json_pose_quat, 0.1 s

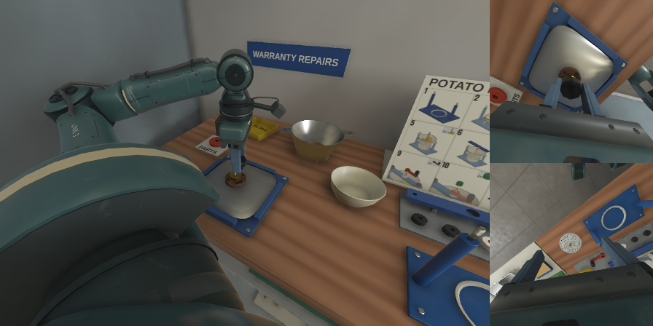R 432 -258 1054, 0 0 -100, 0 100 0, 110. L 290 394 896, 1 0 -100, -73 -69 -1, 37. Base. Head 55 38. Camera 79 71 1189, 46 65 -61, 82 -58 0
{"right": {"position": [0.432, -0.258, 1.054], "rotation": [0.000, 0.001, 1.000, 0.000], "gripper": 0.110}, "left": {"position": [0.290, 0.394, 0.896], "rotation": [0.003, -0.918, 0.396, -0.005], "gripper": 0.037}, "base": [0.000, 0.000, 0.000], "head": [0.956, 0.656]}

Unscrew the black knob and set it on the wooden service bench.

{"left": {"position": [0.308, 0.350, 0.903], "rotation": [0.002, -0.869, 0.495, -0.005], "gripper": 0.000}, "head": [0.955, 0.656]}
